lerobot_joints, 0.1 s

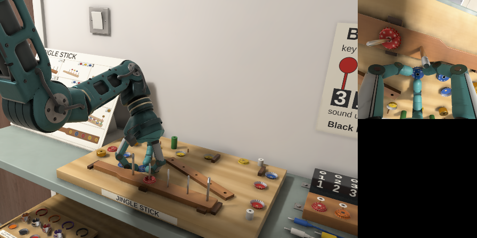R joints -4 14 85 -40 -108 -83, 444 -40 25, 0 0 -100, 22 98 0, 24, tips 0 -20 136, 18 11 137, -18 10 137. Torso joints 757. Base. Camera -133 -460 414, 82 46 -33, 50 -86 5
{"j1.pos": -4.3, "j2.pos": 14.1, "j3.pos": 85.0, "j4.pos": -40.0, "j5.pos": -108.0, "j6.pos": -83.0, "grip.pos": 16, "thumb_x.pos": 0.0, "thumb_y.pos": -19.7, "thumb_z.pos": 136.3, "index_x.pos": 18.3, "index_y.pos": 10.6, "index_z.pos": 136.5, "middle_x.pos": -17.8, "middle_y.pos": 10.3, "middle_z.pos": 136.5, "t1.pos": 756.8, "forward.pos": 0.0, "left.pos": 0.0, "turn_left.pos": 0.0}

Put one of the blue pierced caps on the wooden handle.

{"j1.pos": -4.3, "j2.pos": 14.2, "j3.pos": 84.6, "j4.pos": -40.0, "j5.pos": -107.9, "j6.pos": -82.8, "grip.pos": 5, "thumb_x.pos": 0.0, "thumb_y.pos": -10.0, "thumb_z.pos": 129.9, "index_x.pos": 4.4, "index_y.pos": 2.6, "index_z.pos": 126.9, "middle_x.pos": -4.0, "middle_y.pos": 2.4, "middle_z.pos": 127.0, "t1.pos": 756.6, "forward.pos": 0.0, "left.pos": 0.0, "turn_left.pos": 0.0}
